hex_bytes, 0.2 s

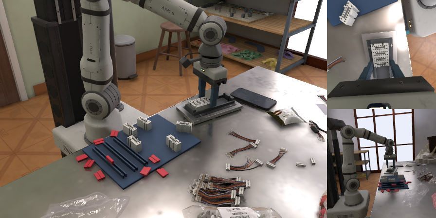R 147 475 836, 2 100 2, -49 0 87, 50. Camera 1271, 1 52 85, 100 -1 0

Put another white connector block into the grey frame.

7FE7FF7DC800800800801
